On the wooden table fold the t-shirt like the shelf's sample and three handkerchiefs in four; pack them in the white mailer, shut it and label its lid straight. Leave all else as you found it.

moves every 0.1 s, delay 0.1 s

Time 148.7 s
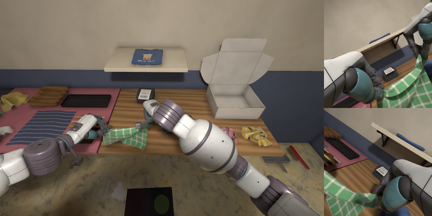C543 R486632371486597520473477594000t520548654i531562655m505561654e593635286 L434634357527583549485554417000t521451654i531436655m506440654e333570236 E500543

R500495500 L499497501498501499500e498483509
R500495500 L499498501498501499500e498485507
R499494500499500500500 L498497501e499488505
R499495499
R499495499499499500500
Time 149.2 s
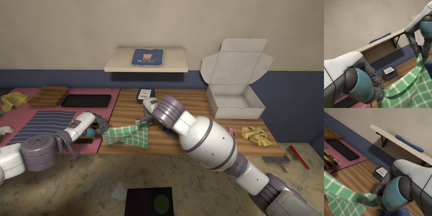C543 R485630371485597518474479594000t520548654i531562655m505561654e592634287 L434633358528584547485552416000t521451654i531436655m506440654e332564239 E500543

R499494500
R499495500499500500500 L500500500
hold
hold
hold
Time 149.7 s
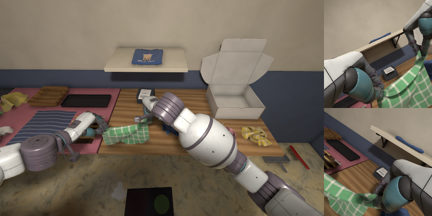C543 R485628370485597517473480594000t520548654i531562655m505561654e592634288 L434633358528584547485552416000t521451654i531436655m506440654e332564239 E500543

hold
hold
hold
hold
hold
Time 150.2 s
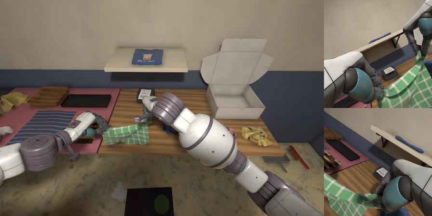C543 R485628370485597517473480594000t520548654i531562655m505561654e592634288 L434633358528584547485552416000t521451654i531436655m506440654e332564239 E500543

hold
hold
hold
hold
L500498502500501499500
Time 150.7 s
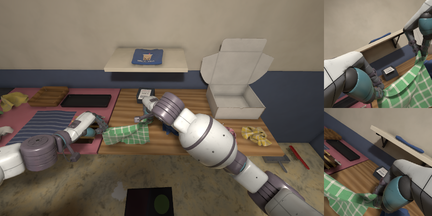C543 R485628370485597517473480594000t520548654i531562655m505561654e592634288 L434633358528584547485552416000t521451654i531436655m506440654e332564239 E500543

L500495505501504498500
L499492508501507496500
L498490508501510495500
L497489507500512495500
L495491505499512495500
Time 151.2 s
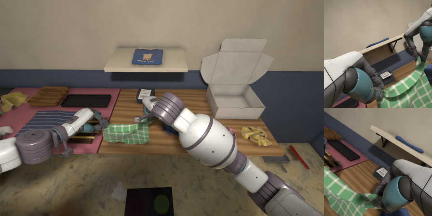C543 R485628370485597517473480594000t520548654i531562655m505561654e592634288 L434629361539581543477554419000t521451654i531436655m506439654e331562238 E500543

L493493503498511496500
L494496500498508498500
L496496500498505499500
hold
hold
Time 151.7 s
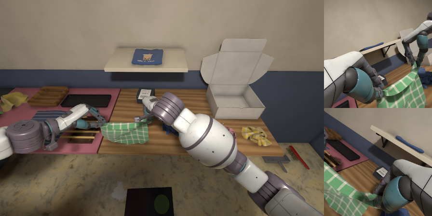C543 R485628370485597517473480594000t520548654i531562655m505561654e592634288 L431626361547581535469553421000t521451654i531436655m506439654e331559237 E500543

hold
hold
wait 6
L500499500501501499500
L501499500
L501500499e500498501
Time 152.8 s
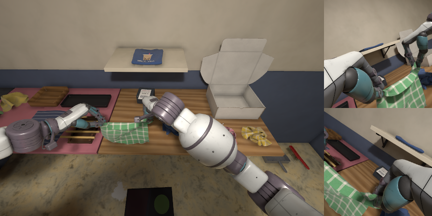C543 R485628370485597517473480594000t520548654i531562655m505561654e592634288 L432626361548580535469553421000t521451654i531436655m506439654e331560237 E500543

L502497500e500496503
L502497500500501499500e500499501
L502500499500501499500e500502500
L502498499501501499500e500501499
L502499498
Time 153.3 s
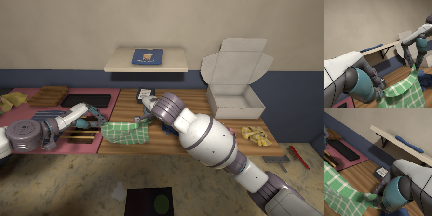C543 R485628370485597517473480594000t520548654i531562655m505561654e592634288 L433625361550579535469554422000t521451654i531436655m506439654e331559237 E500543

L503498499500502499500
L503499499
L502500498
L502498499501501500500
L502500498500501500500
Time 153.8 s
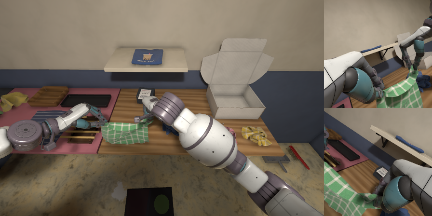C543 R485628370485597517473480594000t520548654i531562655m505561654e592634288 L434624360551579535467555423000t521451654i531436655m506439654e331561236 E500543

L502502498499501500500
hold
L500501499
L500501499499501500500
L500502499e500505498
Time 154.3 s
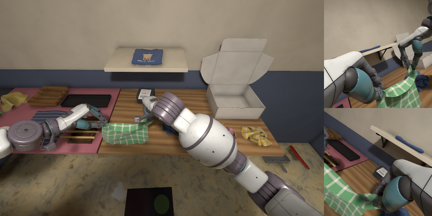C543 R485628370485597517473480594000t520548654i531562655m505561654e592634288 L435625359551579533466554423000t521451654i531436655m506439654e331561236 E500543

L499502500500500501500e499506498
L498502500e500505498
L498501501500499501500e500505498
L498500501499498501500e501505498
L498502501499498501500e500501500
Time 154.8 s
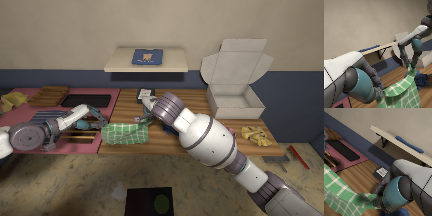C543 R485628371485597517473479594000t520548654i531562655m505561654e592633289 L434626359551580533466553422000t521451654i531436655m506439654e331564235 E500543

L497501502500498501500
R500498501 L496497504501498501500
L497500502e500500500
L498500502500499500500e500499501
L498499502500498501500e500499500
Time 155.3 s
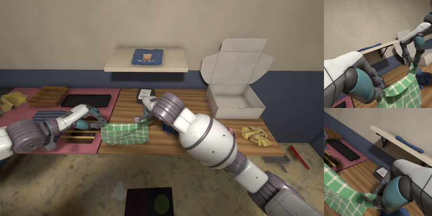C543 R485628370485597517473480594000t520548654i531562655m505561654e592634288 L432626360549580534467553422000t521451654i531436655m506439654e331564235 E500543

L498501501
L498500501
L498499502501499500500
hold
hold
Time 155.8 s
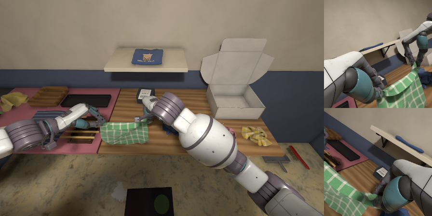C543 R485628370485597517473480594000t520548654i531562655m505561654e592634288 L432626361548581535469553421000t521451654i531436655m506439654e332565234 E500543

hold
hold
hold
hold
hold
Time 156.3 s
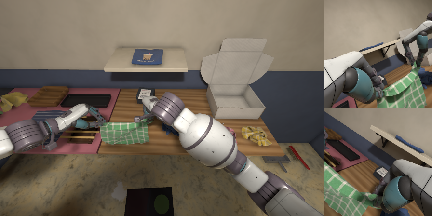C543 R485628370485597517473480594000t520548654i531562655m505561654e592634288 L432626361547581535469553421000t521451654i531436655m506439654e332565234 E500543

L500499501
R500496500 L500496502498499500500
R500492500499500501500 L499493503496499501500
R500489500 L498490504495498501500
R500488499499499501500 L498488505494498501500
R500487499499499501500 L497488505493497501500
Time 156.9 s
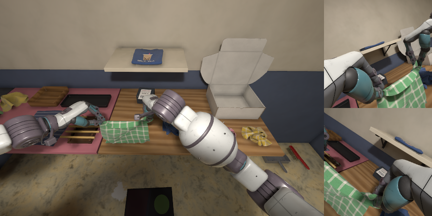C543 R485625370484597516473480594000t520548654i531562655m505561654e591633290 L431623362546583532470548418000t521451654i531436655m506439654e331560237 E500543

R500486500499500501500 L497486506493497502500
R500483500498500501500 L497485507491497502500
R500478499498500501500 L497480510489497502500
R500475499497499501500 L497477511488496502500
R500475499497499501500 L497477510488496503500
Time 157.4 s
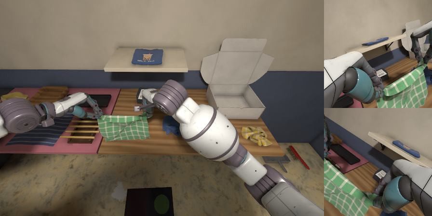C543 R485616369482597513473482595000t520548654i531562655m505561654e589629295 L429615366542588520473533410000t521451654i531436655m506439654e332557242 E500543

R500479500 L497481509490497502500
R500484500499500501500 L498485507493498502500
R500491500499500501500 L498491504496498501500
hold
hold
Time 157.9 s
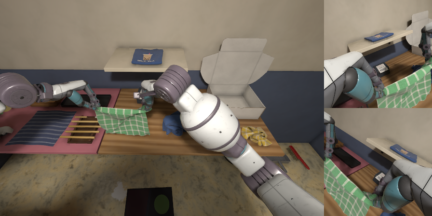C543 R485607369480597510472484595000t520548654i531562655m505561655e587627298 L428607369539592510477520405000t521451654i531436655m506439654e333557246 E500543

hold
hold
hold
hold
hold
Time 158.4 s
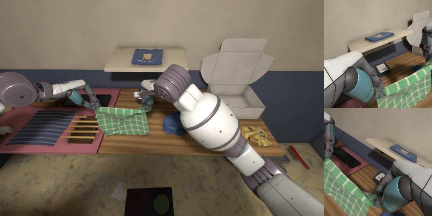C543 R485607369480597510472484595000t520548654i531562655m505561655e587627298 L428607369539592510477520405000t521451654i531436655m506439654e332557246 E500543

hold
hold
hold
hold
hold
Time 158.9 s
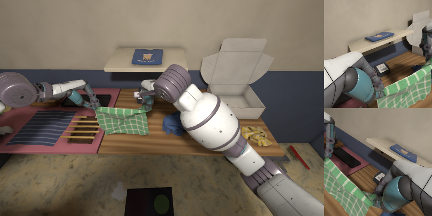C543 R485607369480597510472484595000t520548654i531562655m505561655e587627298 L428607369539592510477520405000t521451654i531436655m506439654e332558246 E500543

hold
hold
hold
hold
hold
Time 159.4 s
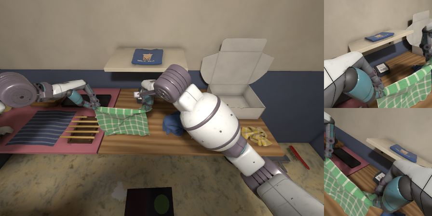C543 R485607369480597510472484595000t520548654i531562655m505561655e587627298 L428607369539592510477520405000t521451654i531436655m506439654e332558246 E500543

hold
hold
hold
hold
R500500498498503500500e499498503 L500500498
